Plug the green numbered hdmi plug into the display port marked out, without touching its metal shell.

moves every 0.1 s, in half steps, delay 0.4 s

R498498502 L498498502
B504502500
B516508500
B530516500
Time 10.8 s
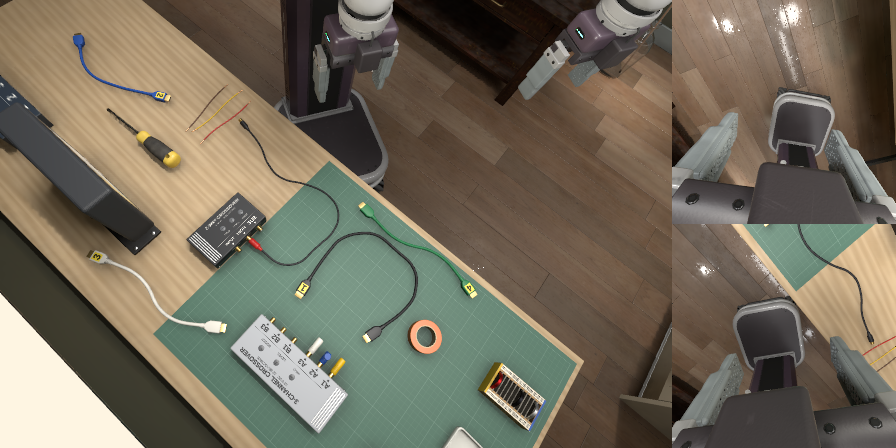C571 R519621348500600500406500467094e511496362 L605611349500600500406500466094e592496386

R509502492 B540521500
L511506492 B544523500
B542522500
B534518500
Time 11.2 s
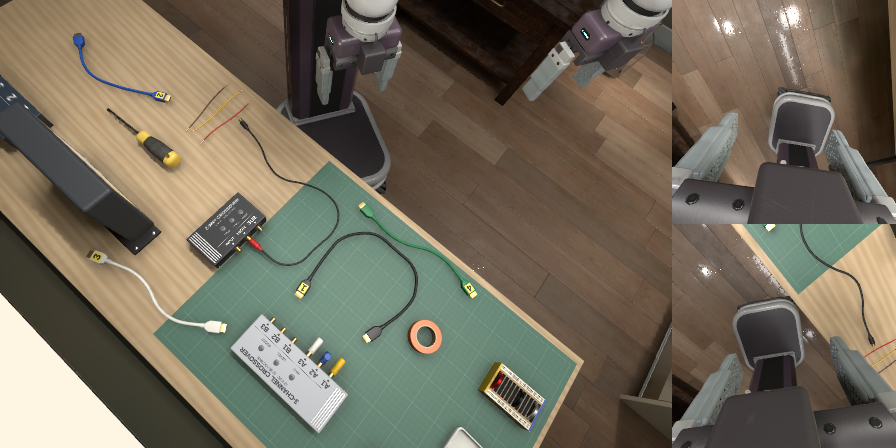C571 R523621344501600499406501467094e516496357 L609610345501600499406501466094e597496381

B521511500
hold
hold
hold
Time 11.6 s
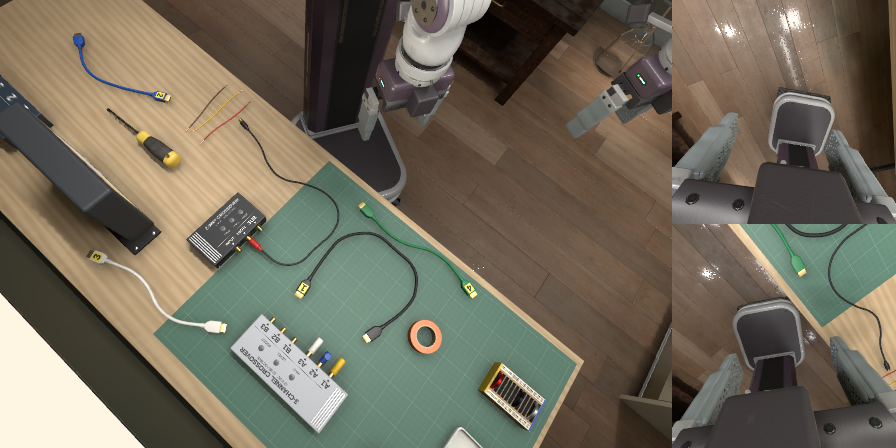C571 R540622328500600500406500467094e531496344 L626612330500600500406500466094e612496367

hold
hold
hold
hold
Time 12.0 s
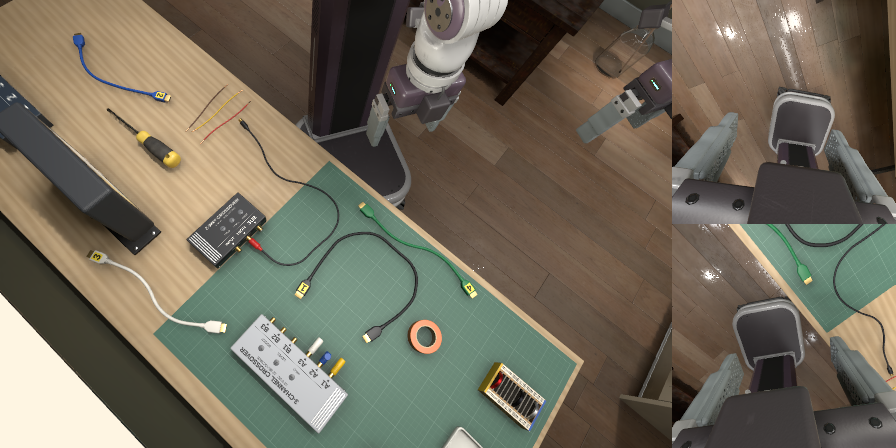C571 R540621329501600499406500467094e532496342 L626610330500600500406500466094e613496366

hold
hold
hold
R511506484498498498460
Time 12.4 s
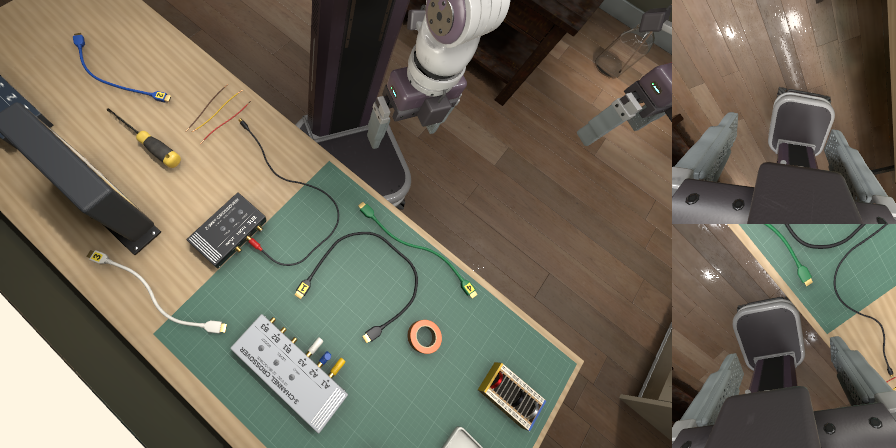C571 R541621327500600500406500467094e533496342 L627611329500600500406500466094e613496366

R524514465496496499460
R539522446491494497460
R551526432487492494482
R561532418483490493500
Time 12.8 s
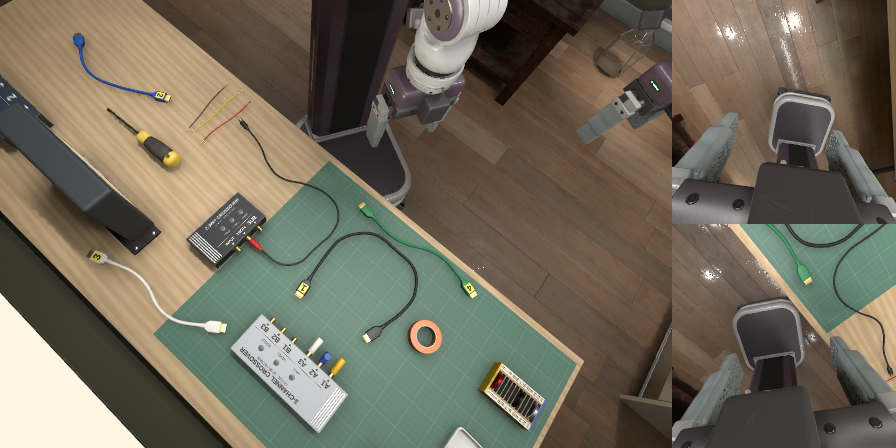C571 R542622326501600499406500466082e533497341 L626611329500600500406500466094e613496366

R567536409478488492500
R569538407476486490500
R569538405476486488500
R569540407478486488500
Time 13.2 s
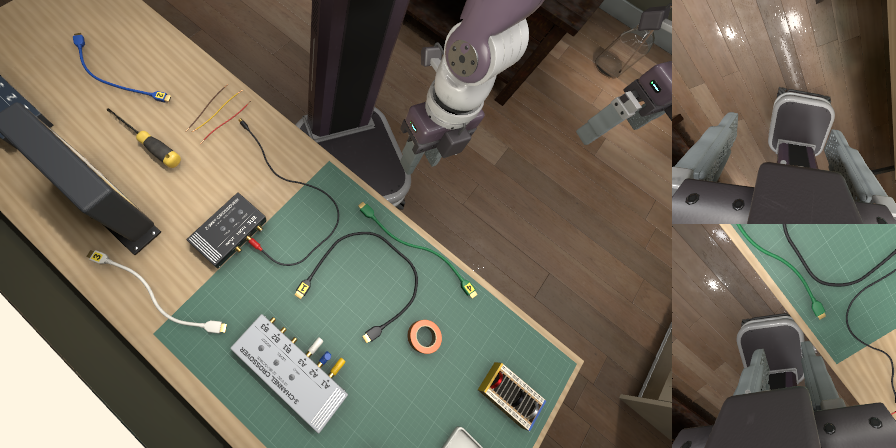C571 R553628312504599491408500461036e538505336 L627611329500600500406500466094e613496366

R567544409478486488500
R561548418480488487500
R551552432484490489500
R538550449486492492500
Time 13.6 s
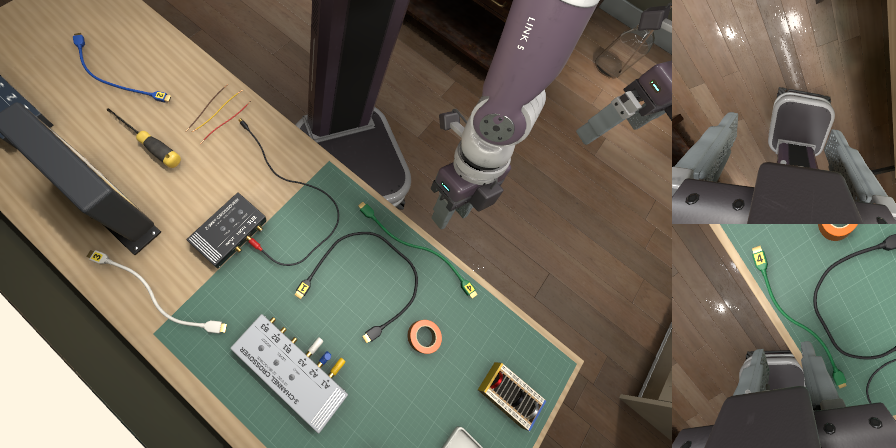C571 R568638291513596476413500451036e543520331 L627611329500600500406500466094e613496366

R524548463491494493500
R516538475
R509528484
R505512493498500498500
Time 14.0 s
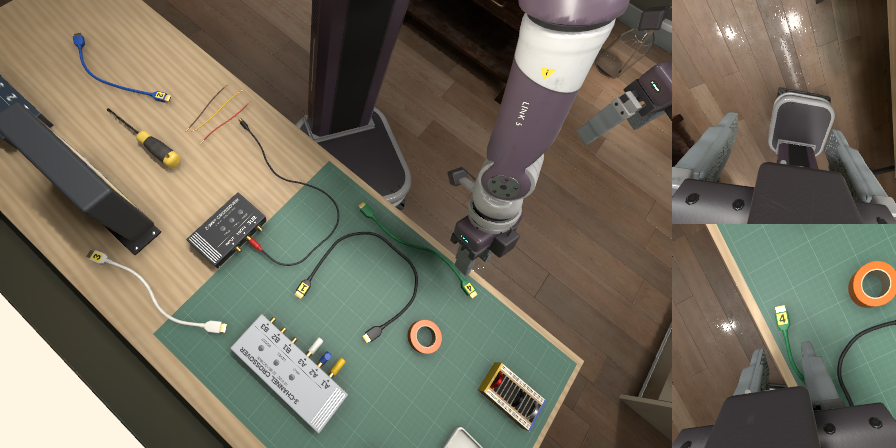C571 R580650277521592467417500445036e547537326 L627611329500600500406500466094e613496366

R502502498
hold
hold
hold
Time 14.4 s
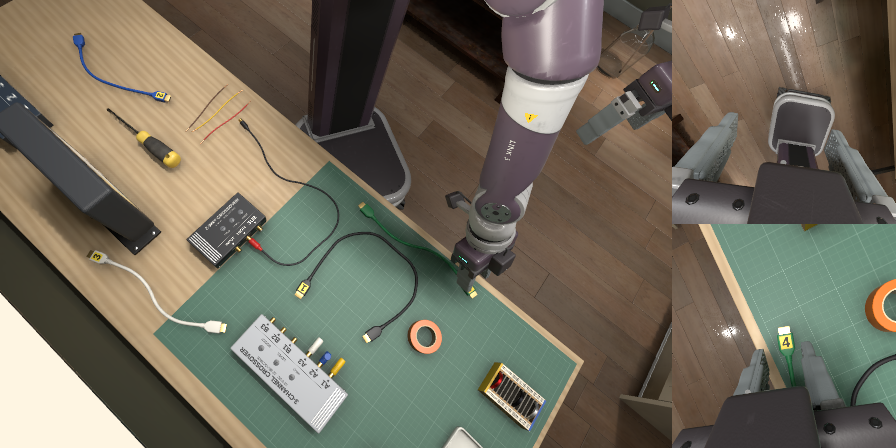C571 R582656273524591465417500444036e548544323 L627611329500600500406500466094e613496366

hold
R499496504
hold
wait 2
R500504498
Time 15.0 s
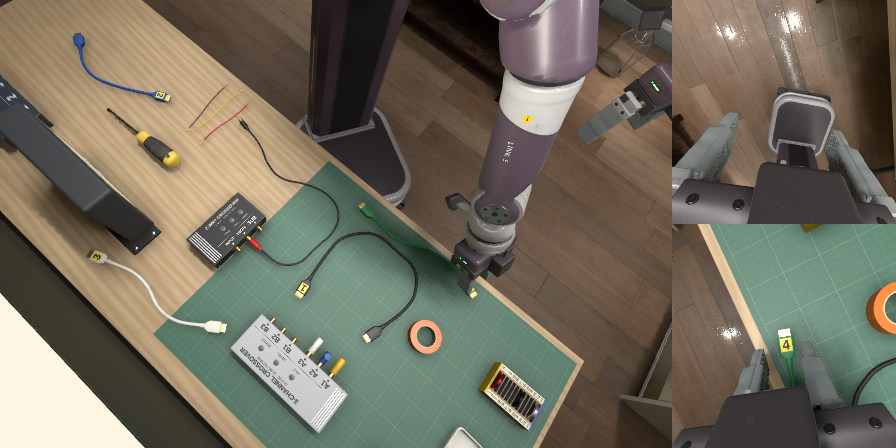C571 R582656272524591465417500444036e548544324 L627611329500600500406500466094e613496366

R501510492498500500500
R503516491
R501522494
R500522498
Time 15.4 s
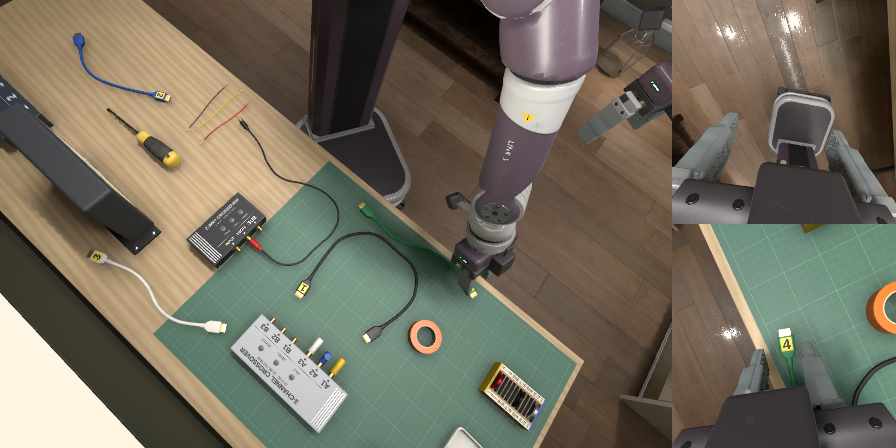C571 R583656272524591465417500444036e548545323 L627611329500600500406500466094e613496366

R500516500
R500512502498500498500
R498508502
hold
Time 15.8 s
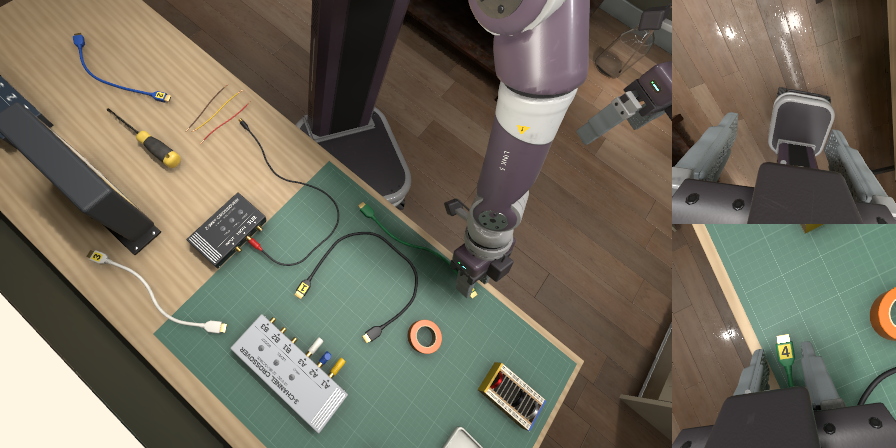C571 R583661271524590465417500444036e549550322 L627611329500600500406500466094e613496366

R498500502
R498500502500500500489
hold
hold
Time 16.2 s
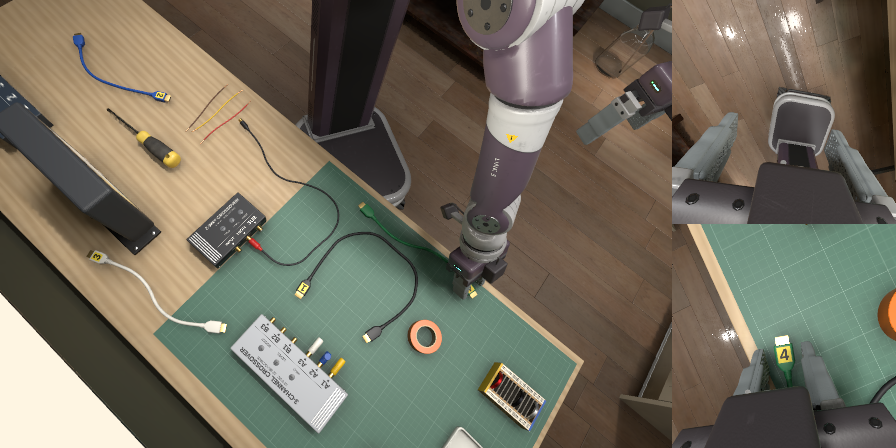C571 R583663270524590464417500444036e548553323 L627611329500600500406500466094e613496366

hold
R498500502500500500475
hold
R500498502
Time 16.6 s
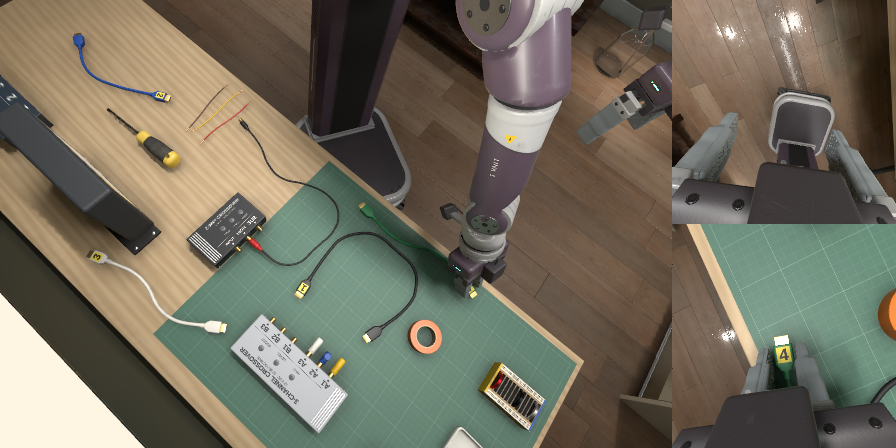C571 R583663270524590464417500444025e548553323 L627611329500600500406500466094e613496366

R500490502
R498478502
R498464502
R499456504
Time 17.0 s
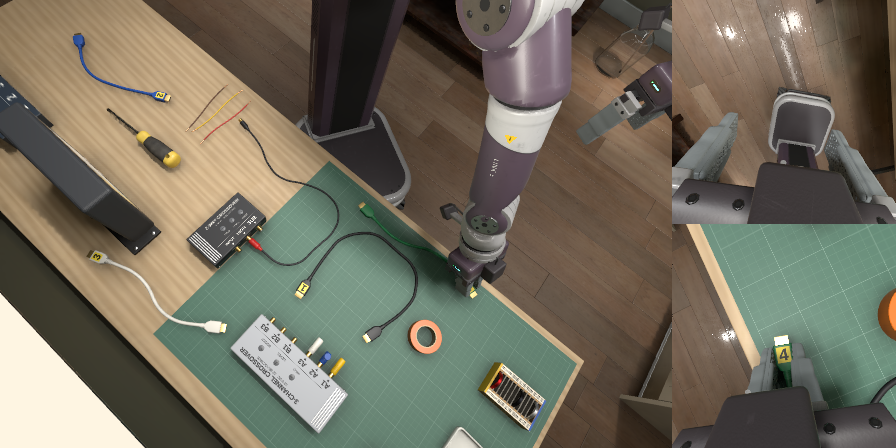C571 R583663270524590464417500444019e548553323 L627611329500600500406500466094e613496366

R499458504
R499466504
R499482504
R500492502
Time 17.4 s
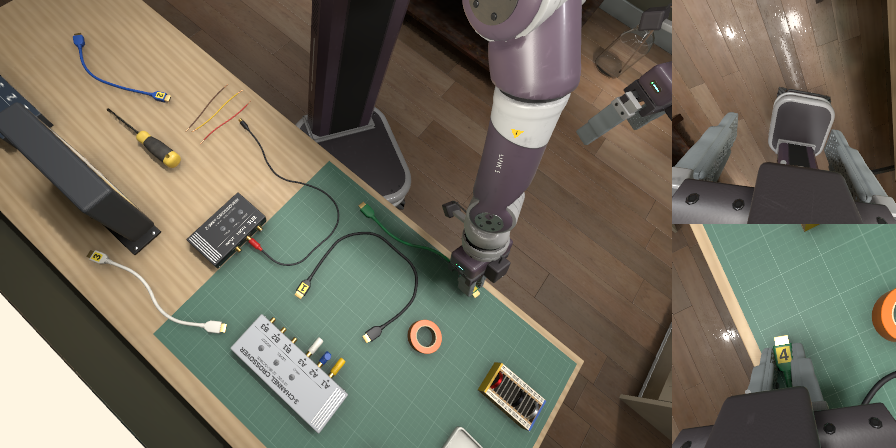C571 R583659270524590464417500444019e548549323 L627611329500600500406500466094e613496366

hold
hold
R490474504
R483444505
